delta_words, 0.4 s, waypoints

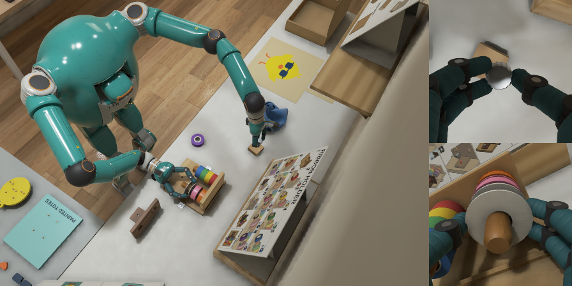R -75 1233 529, 84 6 -54, -52 42 -75, 46, tips 0 -35 146, 12 29 147, -12 27 147. L 205 1187 719, 20 98 -6, -33 1 -94, 15, tips 0 17 145, 12 -16 146, -12 -14 146. Base. Camera 1298, 2 86 51, 100 -2 0

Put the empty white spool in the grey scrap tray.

R left 2 away 1 tipaway 0 close 19t500519495i500486497m500488497 L up 1 close 15t500487494i500511496m500510497 B500500500
